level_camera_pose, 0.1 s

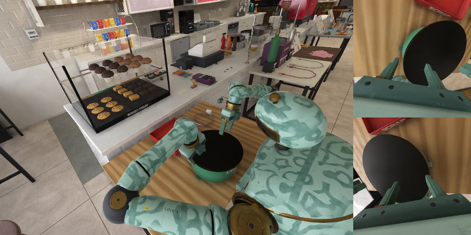R 205 564 627, -22 95 -22, 68 31 67, 69. L 48 566 475, 23 95 22, 68 -32 66, 68. Base. Camera 730, -5 59 80, 100 8 0
R551641407478595478568531567069 L512641369523595522568468566068 B500500500

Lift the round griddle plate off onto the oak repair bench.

R552642407 L512642369
